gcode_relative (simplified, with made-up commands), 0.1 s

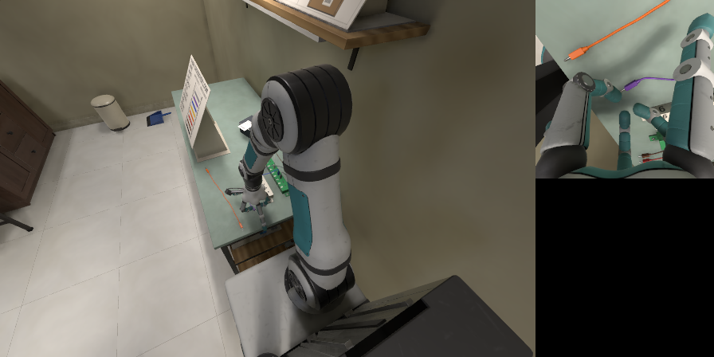R 429 18 41, 0 0 -100, 25 -97 0, 25, tips 0 -21 132, 109 -35 133, 12 17 133, -12 17 132, -113 -37 129. Base. Head -25 51. Camera 9 154 780, 57 -27 -78, -42 -91 0

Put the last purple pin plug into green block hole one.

G91 G1 X5.3 Y1.4 Z-11.3 A0.0 B0.0 C-0.2 S25.4
